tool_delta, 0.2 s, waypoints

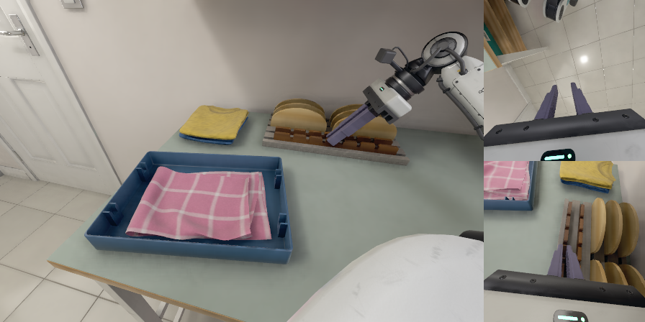R 249 288 471, -56 82 14, 24 0 97, 9. L -476 238 -51, -8 98 18, -40 14 -91, 34. Base. Head -37 38. Camera 332, 0 61 79, 100 0 0

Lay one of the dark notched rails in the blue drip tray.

R519493486500500500491 L500500500 B500500500
